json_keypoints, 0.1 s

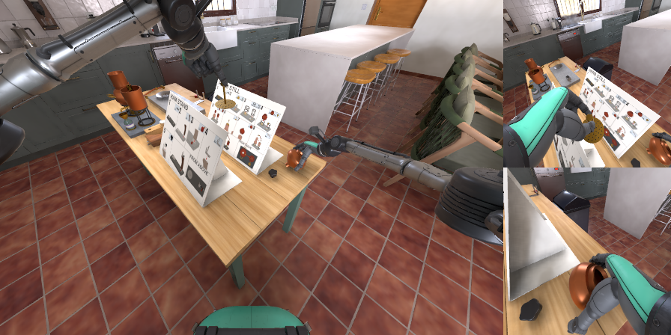R 688 -192 785, -2 56 -83, 99 -12 -10, 96, tips 15 -20 118, 21 114 120, 4 115 121, -12 115 117, -28 111 97. L 653 83 1126, 23 -41 -88, -88 -47 -2, 4, tips 15 -33 124, 16 -59 126, 7 -45 63, -10 -43 56, -22 -42 51. Base. Head 0 38. Camera 143 0 1291, 70 0 -71, 0 -100 0
{"right": {"points": [690.3, -259.6, 883.9, 630.7, -185.6, 790.4, 745.3, -199.0, 778.6], "thumb": [15.5, -20.3, 118.1], "index": [21.3, 114.0, 119.6], "middle": [3.7, 114.8, 120.6], "ring": [-12.3, 114.8, 116.8], "little": [-28.0, 111.3, 96.8]}, "left": {"points": [624.5, 131.7, 1232.2, 642.1, 77.1, 1126.1, 662.9, 88.0, 1126.5], "thumb": [14.8, -33.4, 124.2], "index": [16.1, -58.8, 125.6], "middle": [6.6, -45.0, 63.0], "ring": [-10.1, -43.2, 55.7], "little": [-22.0, -42.1, 51.0]}, "base": [0.0, 0.0, 0.000], "head": [-0.001, 0.663]}

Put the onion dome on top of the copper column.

{"right": {"points": [693.2, -242.6, 891.8, 632.6, -186.6, 787.1, 747.6, -198.8, 778.3], "thumb": [15.4, -22.0, 117.8], "index": [21.3, 116.3, 118.7], "middle": [4.3, 116.3, 119.8], "ring": [-12.4, 116.9, 116.0], "little": [-28.1, 113.7, 94.9]}, "left": {"points": [624.2, 132.0, 1232.6, 643.4, 78.2, 1126.6, 661.1, 87.6, 1127.0], "thumb": [15.7, -46.3, 120.3], "index": [17.7, -47.0, 121.6], "middle": [6.6, -44.9, 62.9], "ring": [-10.2, -43.5, 55.5], "little": [-21.7, -42.1, 51.1]}, "base": [0.2, 0.0, 0.000]}
